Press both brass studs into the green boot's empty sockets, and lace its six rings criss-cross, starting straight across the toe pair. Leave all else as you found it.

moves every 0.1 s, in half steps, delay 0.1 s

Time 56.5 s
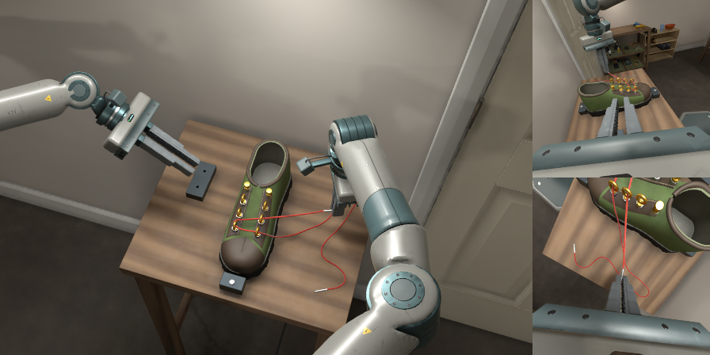C559 R543802413500600500484500599003e550721329 L466779423580550467462500408013e335743408

R566546540502474499500
R554540533502478499500
R535524522
hold
hold
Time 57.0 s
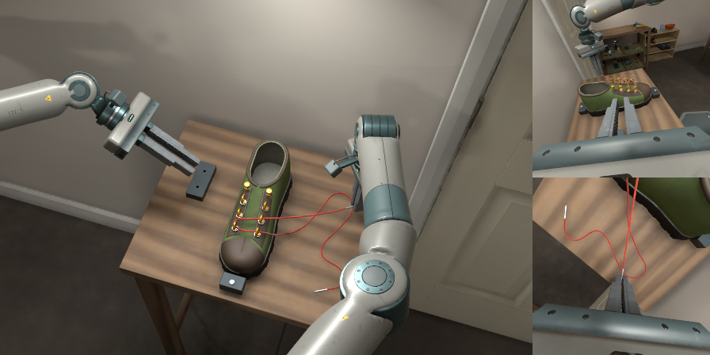C559 R553809420500600500470500596003e543728336 L466779423580550467462500408013e335743408

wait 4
R499498496
hold
R496498491500504500500
R485500481500510500500
R473502468500520500500
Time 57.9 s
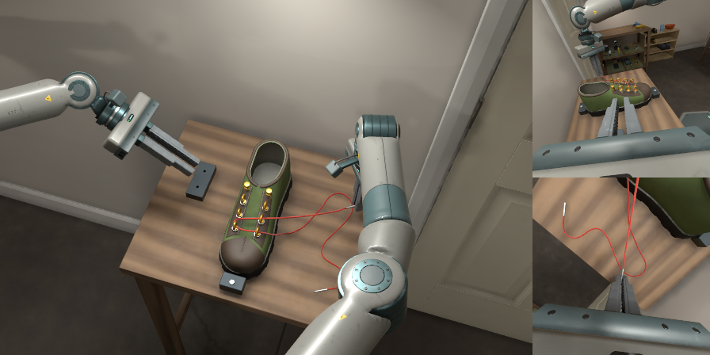C559 R553810420500600500471500596003e544728335 L466779423580550467462500408013e335743408

R464506457500528500500
R458506449500534500500
R453506445501536502500
R453506445501538502500
R453506445499538503500
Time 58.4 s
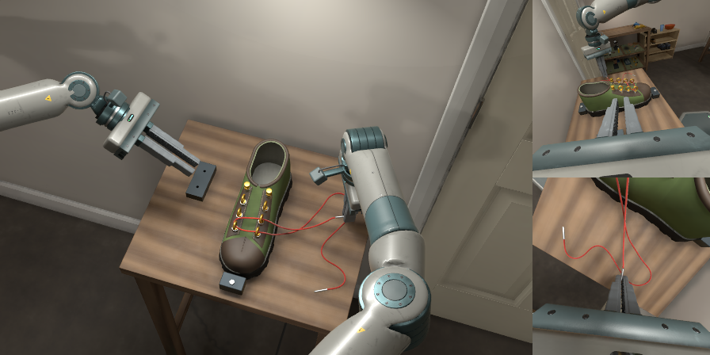C559 R546811411501600501491499600003e553726326 L466779423580550467462500408013e335743408

R453508445498538501500
R451508446498538501500e520490479
R452508448498538501500
R454506447498538501500
R454506447498538501500
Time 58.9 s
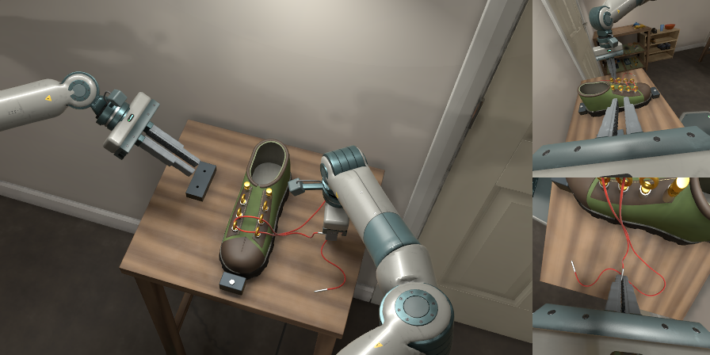C559 R536813401501600500517500598003e558723321 L466779423580550467462500408013e335743408

R453508445500536500500
R456508450500534500500
R461512457501530502500
R470514467498524501500
R483520478
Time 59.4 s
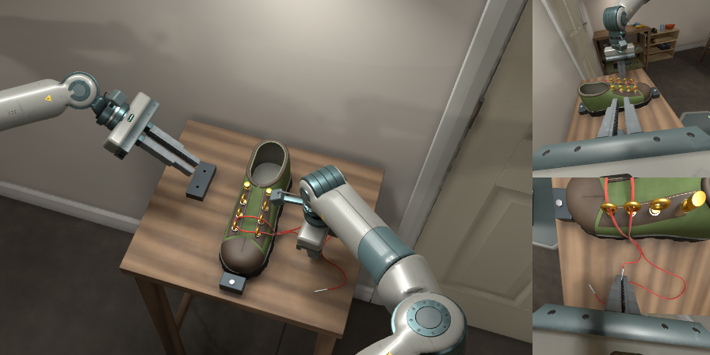C559 R528815392501600500540499592003e561723317 L466779423580550467462500408013e335743408

R489518488
hold
hold
R501500497
hold
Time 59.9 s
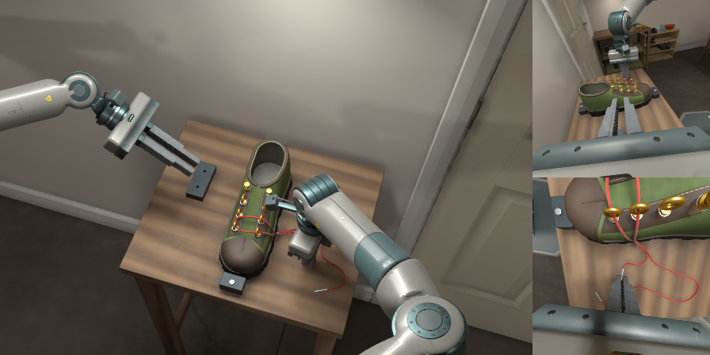C559 R526818390500600499544500590003e561724317 L466779423580550467462500408013e335743408

hold
R502498499503500501540
hold
hold
R499498498500500500500
hold
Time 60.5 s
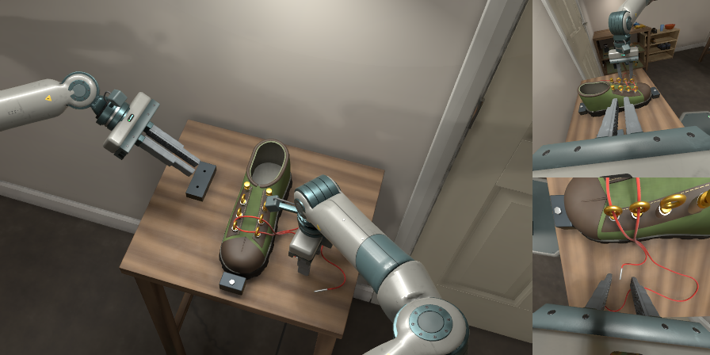C559 R526818390500600500544500590043e561724316 L466779423580550467462500408013e335743408

hold
hold
hold
R497500495500500500475
R496500493
hold
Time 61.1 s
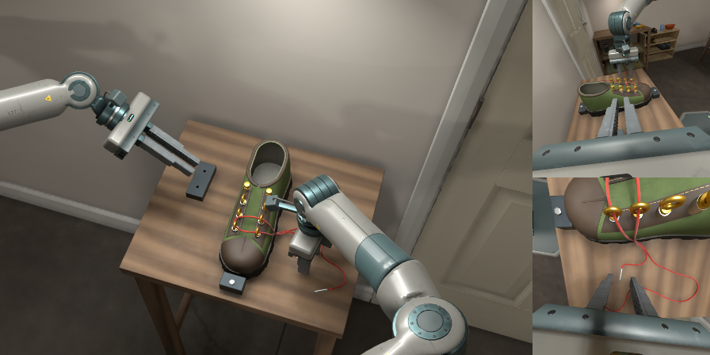C559 R526818390500600500544500590018e561725317 L466779423580550467462500408013e335743408

R497500495
hold
hold
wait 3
R499498498500502500481
hold
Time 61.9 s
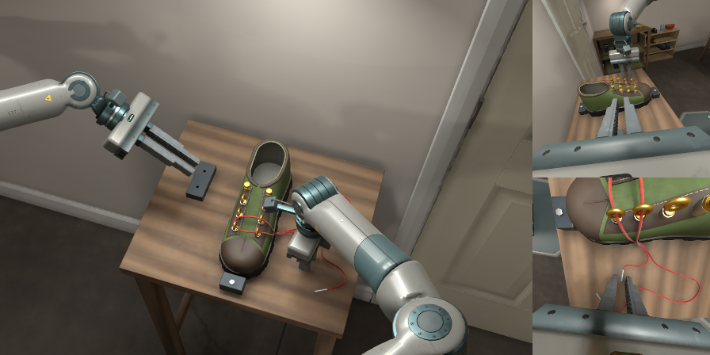C559 R525818389500600500544500590019e561725317 L466779423580550467462500408013e335743408

hold
hold
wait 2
R510496490
R520494484
R530494477
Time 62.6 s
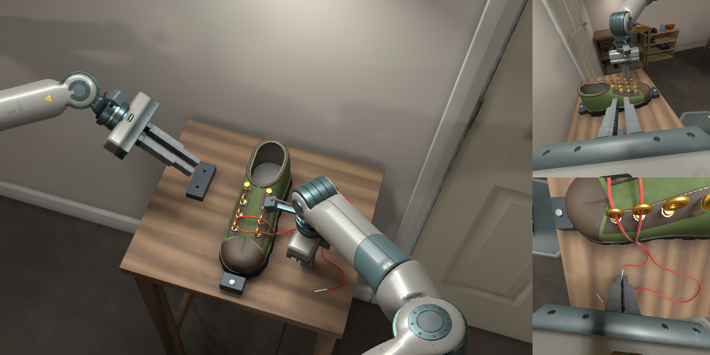C559 R526818389500600500545500589003e562724316 L466779423580550467462500408013e335743408

R532496473
R532498473
R526500475
R516500482
hold
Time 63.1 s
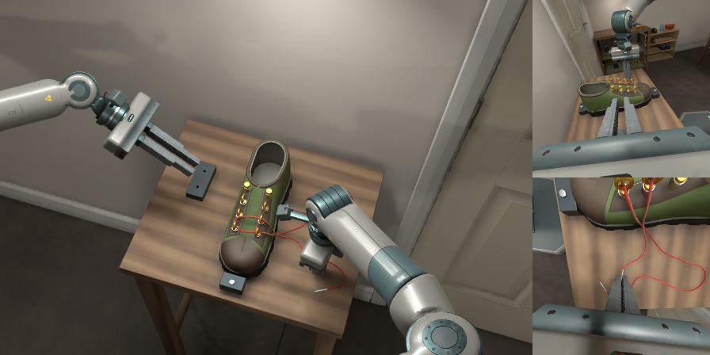C559 R532818384500600500545500589003e566724310 L466779423580550467462500408013e335743408

hold
hold
R501498497500498500526
hold
hold
hold
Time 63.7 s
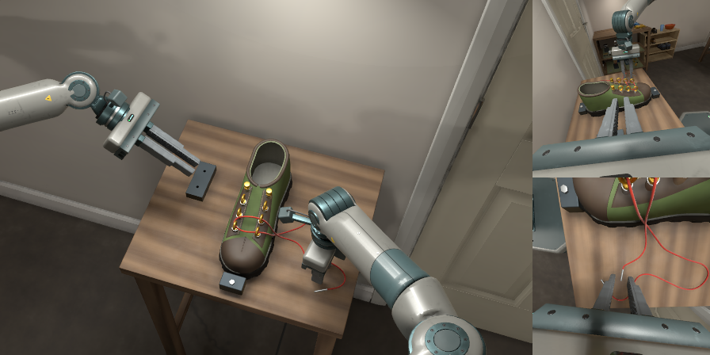C559 R532818384500600500544500590029e566724310 L466779423580550467462500408013e335743408

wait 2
R489498505500512500503
R478496510500524500500
R465496516500536500500
R462496519500540500500
R467500515502534499500e482498527
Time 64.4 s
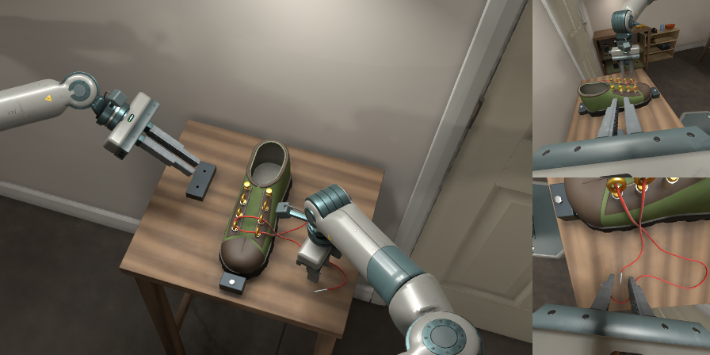C559 R529818386500600500555500583032e564724313 L466779423580550467462500408013e335743408

R477504509502524499500
R488504503
R496502501500506500500
hold
hold
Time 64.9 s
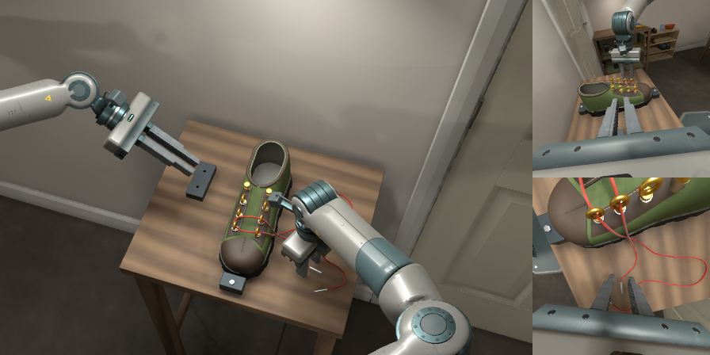C559 R526818387501600500566500575032e562724315 L466779423580550467462500408013e335743408

hold
R499500498501500502468
hold
hold
hold
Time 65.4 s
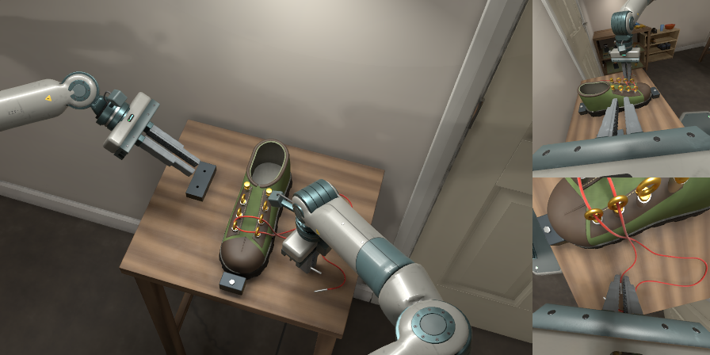C559 R525818388500600500566500575004e562724315 L466779423580550467462500408013e335743408

hold
hold
R499482498 L502500496
R499464498500494500500 L507500496
R496440501501476502500 L510502493
R494426502501452504500 L510504493
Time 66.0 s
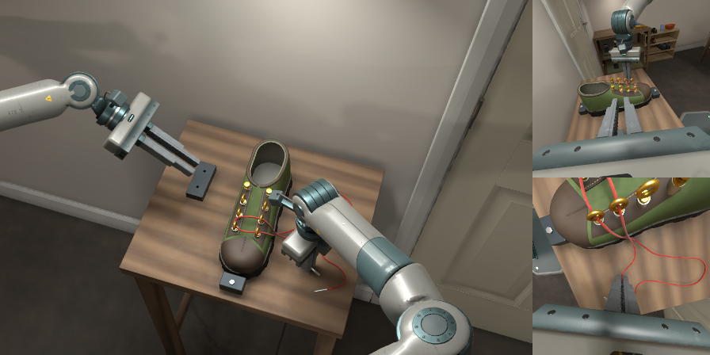C559 R525815388500600500565500576003e563722315 L467779423580550467462500408013e336744408

R489416505500422510500 L512506492
R486414507499396513500 L512506492
R481414508498380516500 L513506494
R481414508498372516500 L513506494
R480414506500370517500 L513506494
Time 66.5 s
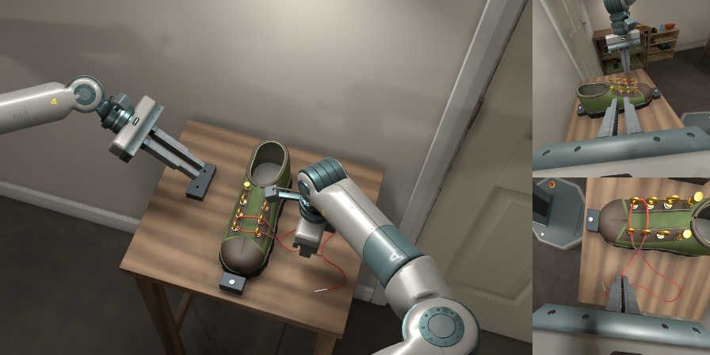C559 R523800389493600497511503599003e562717315 L469781422580550467462500408013e338744408

R482416505498368516500 L512504492
R481426508497368514500e467478540 L512504492
R481436508493368512500 L512504492
R481454511490368507500 L512506492
R479468512486368505500 L512506492
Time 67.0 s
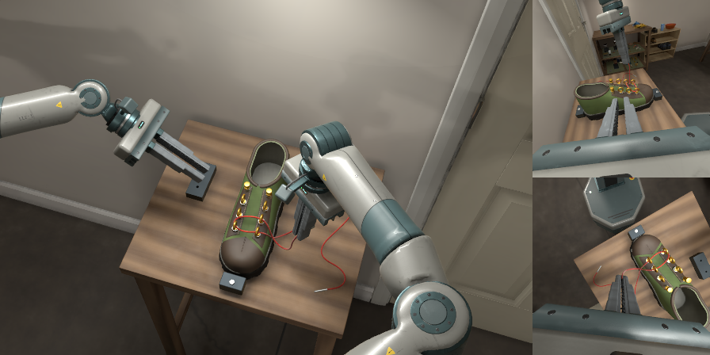C559 R519785391490599487428502569003e556712322 L472782421580550467462500408013e340745409

R478480515484368501500 L512506492
R480484516483368500500 L514506493
R481484518484368498500e426482565 L514506493
R482484520484370498500e429466553 L513506491
R483484521484370498500e435462544 L512506492
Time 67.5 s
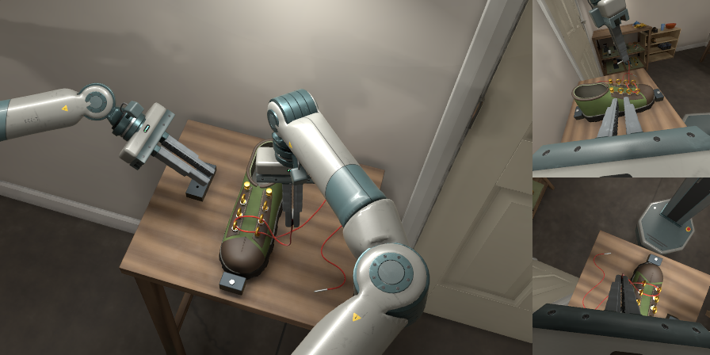C559 R515781395508596474401505485003e542709335 L474784420580550467462500408013e342746409

R482486524484374498500 L512506492
R478494527486390497500 L513506491
R469504529489410498500 L513506491
R458520531493442500500 L513506491
R449532532496468501500 L512504492
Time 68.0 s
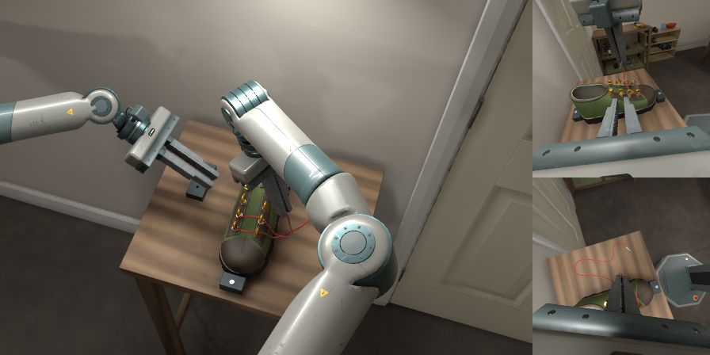C559 R510779400529593479440501420003e532706341 L476785419580550467462500408013e344747409

R450538529 L510504493
R455536526 L508502494
R466528518
R476518511
R486510505 L502498496
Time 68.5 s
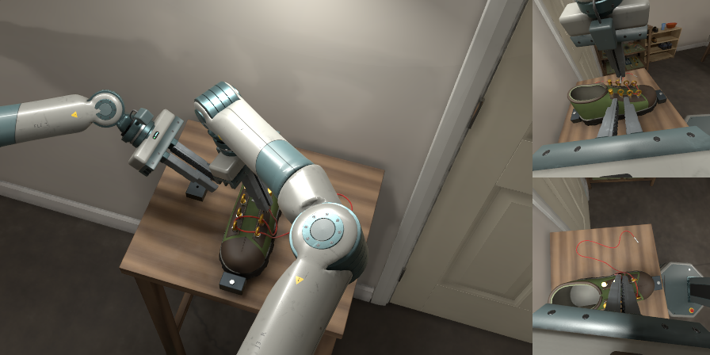C559 R501787406530593480447499415003e524711347 L478786418580550467462500408013e345747410

hold
R499500498
hold
hold
R496500501 L502498496
R491502501501498502500 L504500495
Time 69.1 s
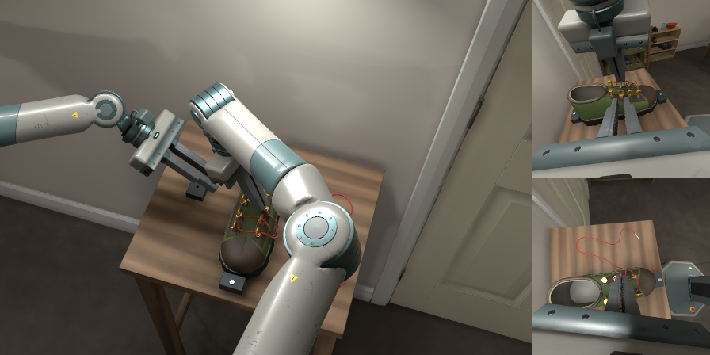C559 R500787407530593481447499415003e523711348 L478786418580550467462500408013e345748410

R486506507503496505500
R482508510507492510500 L508502494
R483512511511488519500 L516506492
R484514508514486527500 L527514486e527508504
R487514509519484535500 L535520484e532508505
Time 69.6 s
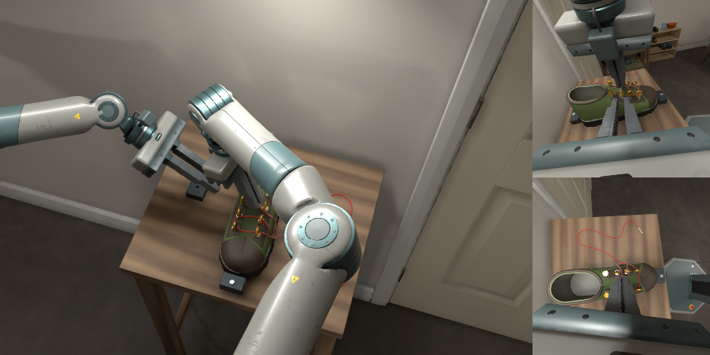C559 R497790409524596486452499412003e526713346 L480788417580550467462500408013e347748410

R487510509520484540500 L540522480
R488508508519486538500 L541522482
R489504505514488531500 L536520482
R494502502511492519500 L525514488
R497500499
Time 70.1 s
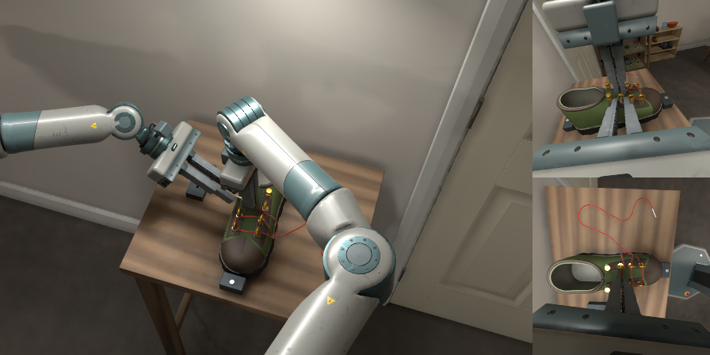C559 R495792411501600499461499408003e538717339 L488792414580550467462500408013e353750411

R499498498502498503500
hold
hold
hold
L501498497500500500487
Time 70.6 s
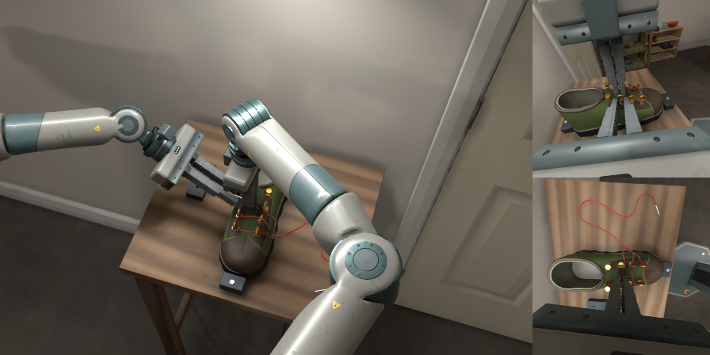C559 R494792411500600500462500408003e539718339 L488793414580550467462500408013e353750411

hold
hold
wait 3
R501498497500500500510
hold
hold
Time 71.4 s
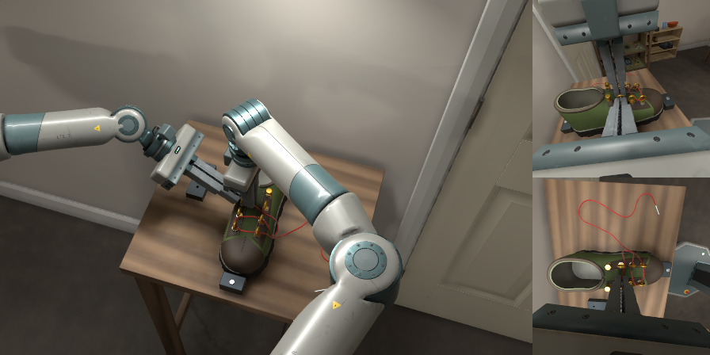C559 R494792411500600500462500408014e539718339 L488793414580550467462500408003e353750411

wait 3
R501488497 L491496501502500503500
R501474497 L483490507504500507500
R502460496 L467472512506500513500
R505452494500500500537 L456450518508502516500
R511458488500496500500 L446422524510502518500
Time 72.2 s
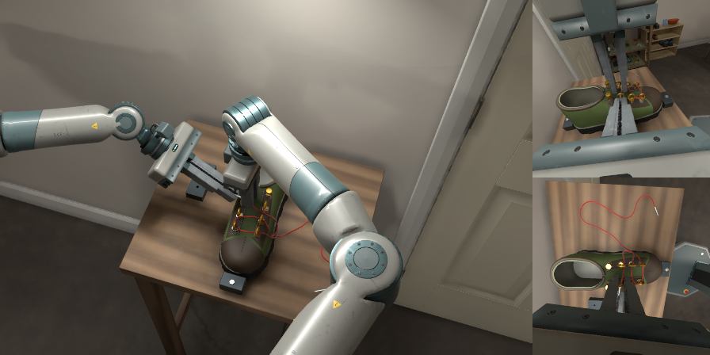C559 R495788411500600499462500408013e539715338 L485791415578554468462500408003e351745411

R520466479500492500500 L438398530509504520500
R534482468500486500500 L433388533509504520500
R542490459500482500500 L433382536510504522500e481402504
R551496453501480502500 L432382534510504522500
R553498450501478502500 L432380534510504522500
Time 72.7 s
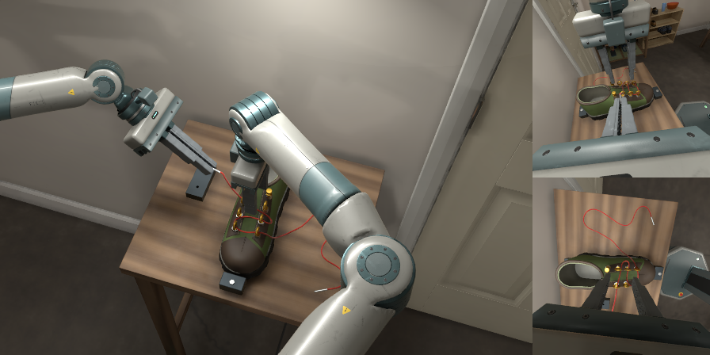C559 R500783406500600500469500405050e545713333 L473771422569566471460501408003e345727412

R554498448500478500500e547498456 L430378536510504522500
R554498448500478500500 L430378536509504520500
R554498448500478500500 L430380536507504522500
R554500448500478500500 L429380534507504522500
R554500448500476500500 L432380534510504522500
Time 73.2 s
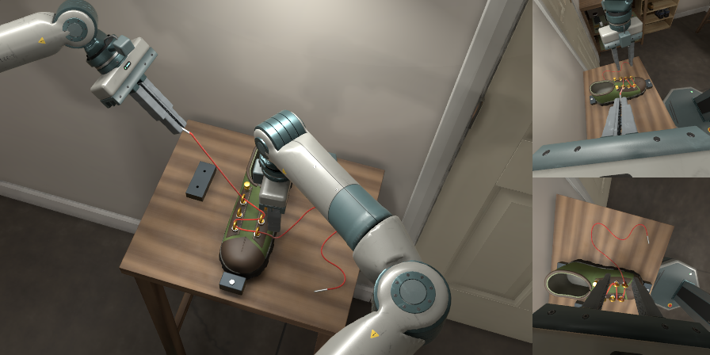C559 R511783397500600500484500401050e556713322 L458747430558577473457501410003e344710411

R553500450500476500500 L430382533510502522500
R553498450500476500500 L439406527509502520500
R553498450500478500500 L447442519508500516500
R553498450499478498500 L470508501505498511500e495488496
R553500450497478499500 L488568486503494505500e476524500
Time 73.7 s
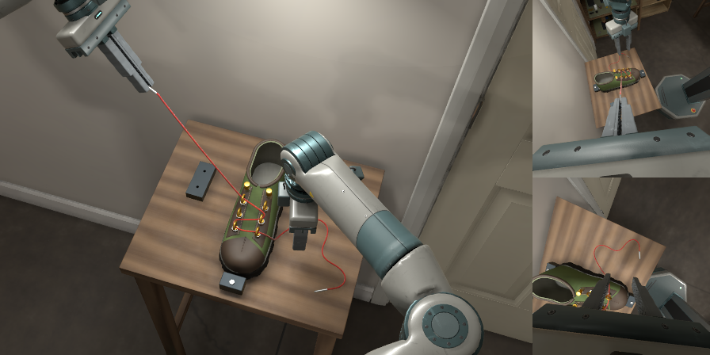C559 R521783387500600501500501400050e564714311 L446729436547585477456500410003e345699409

R553500450497478499500 L505618472500492500500e469554504
R553500450500478500500 L512644465498492497500e465572505
R549500452500478500500 L517656462497490495500e466576504
R546498457500480500500 L516658460498490494500e473576504
R535498466500484500500 L518660459498490494500e477574501
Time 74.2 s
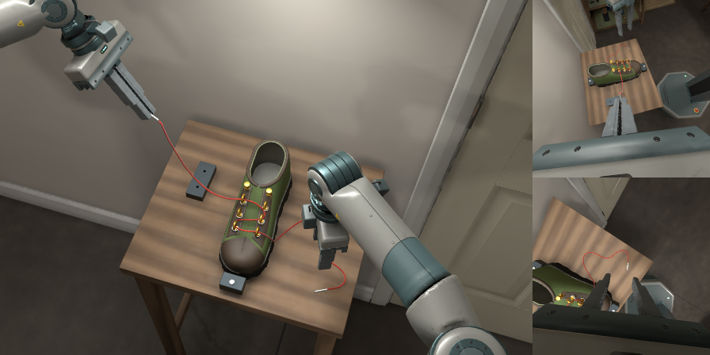C559 R532784378500600500516500401050e571714300 L447753431548585480461500408003e337710409

R523498477 L516660460498490494500
L519660460498490494500
L517658462498490494500
L517656462498490494500
R501498497 L515650461499490496500e504570499
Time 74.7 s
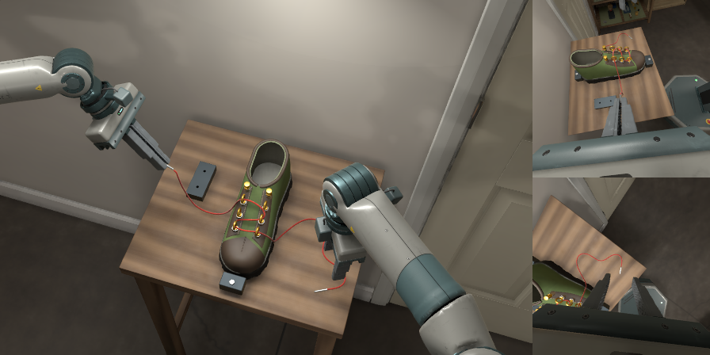C559 R536784374500600500521500402050e572715297 L451786423552583482468500405003e334726409

L510632462498490497500e506562498
L505608465501488497500e503546498
L500584468499488498500
L495564472500488500500
L493548476500490500500
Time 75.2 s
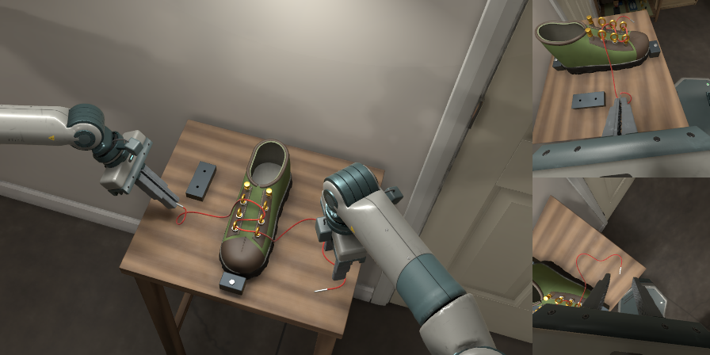C559 R536784374500600500521500402050e572715297 L453810417555582486475500403003e334735409

L494538480500490500500
L497524485
hold
L499502496
hold
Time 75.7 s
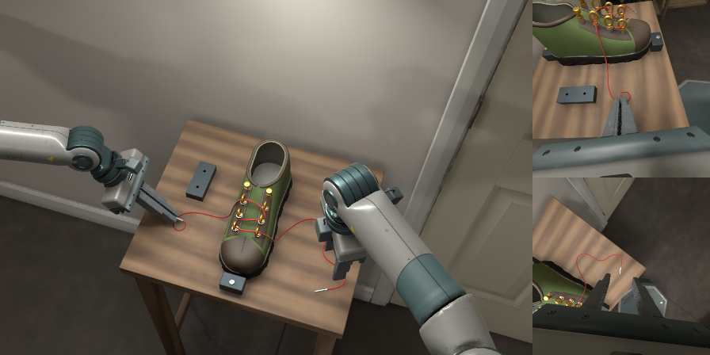C559 R536783374500600500521500402050e572715297 L452816414556582488480500402003e333737408

hold
hold
hold
L497496499
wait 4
L501498497500500500510
hold
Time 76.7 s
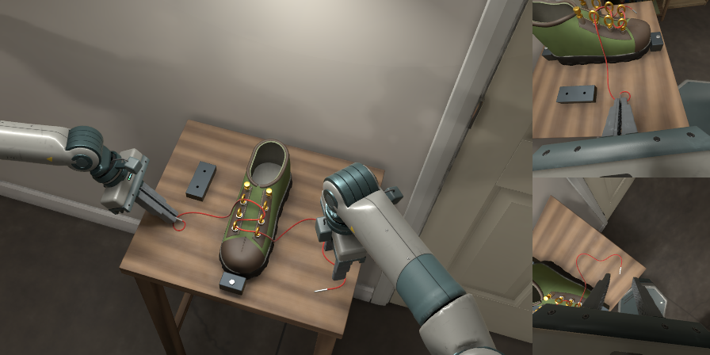C559 R536784374500600500521500402050e572715297 L452816414556582488480500402003e333737408

hold
hold
hold
hold
R502526499500500500506 L490488500
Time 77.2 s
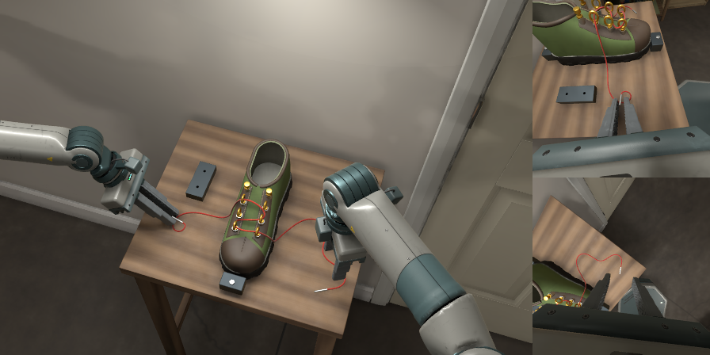C559 R536784374500600500521500402050e572715297 L452816414556582488480500402013e333737408

R502558499 L484474501
R504596499e498546511 L483454504499502496500
R504618499 L492438506498504489500
R504620499 L509426506494508480500
R502610499 L528418505491512472500
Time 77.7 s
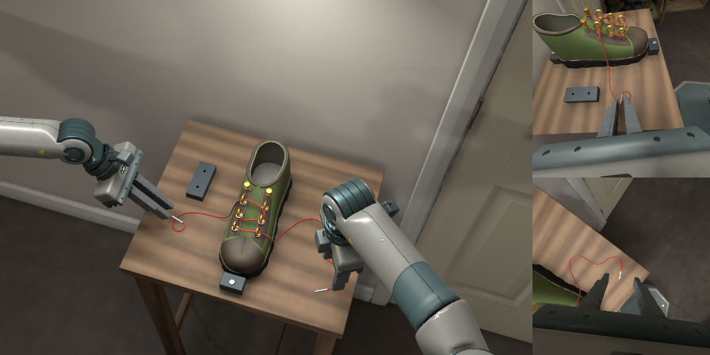C559 R537801375500600500521500402056e572723298 L450808415559579486478500402013e329735407

R502580499 L542414505491516465500
R502552499 L550412502490518463500
R500524500 L551410504489518462500
L550410502489516462500
L546418503491514465500e522528504
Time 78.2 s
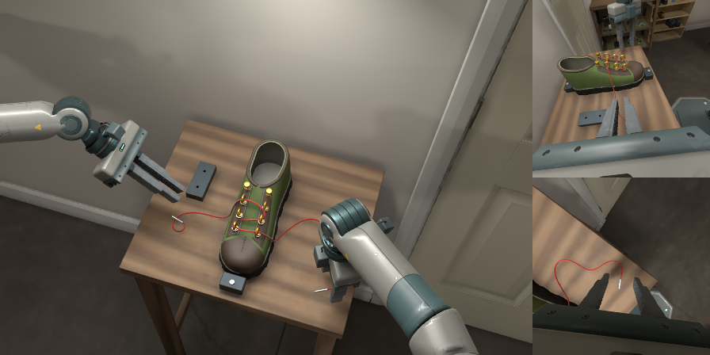C559 R537812375500600500521500402056e572729298 L459790416574562473467499406013e329740406

L537430501491512470500
L524454500
L513474498
hold
hold
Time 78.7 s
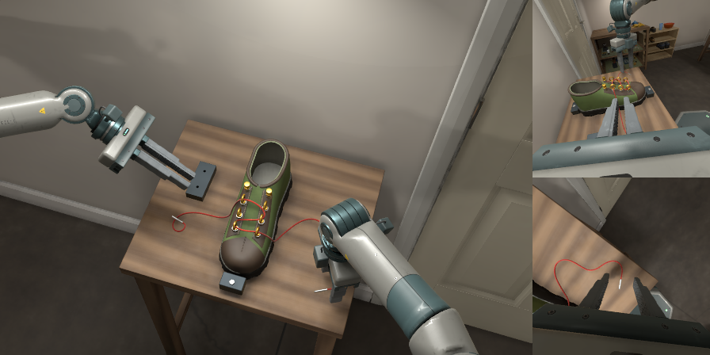C559 R537812375500600500521500402056e572729298 L464782416580550467462500408013e331742407

L499498498
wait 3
L499500498
hold
hold
R499506498500500500468
R498514497
R498522497
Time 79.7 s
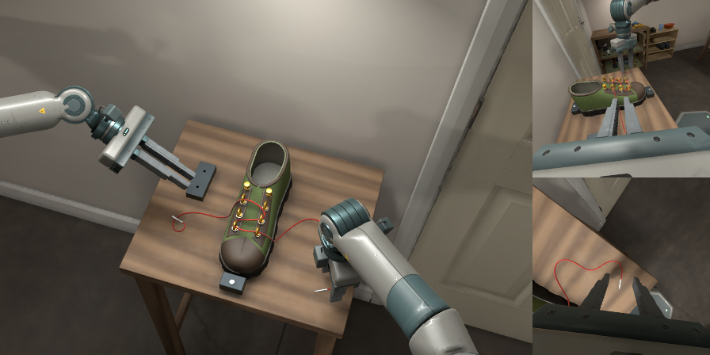C559 R537813375500600500521500402025e572730299 L464782417580550467462500408013e331743406

R499526498500502500500
R499526498
R501524497
R501516497
hold
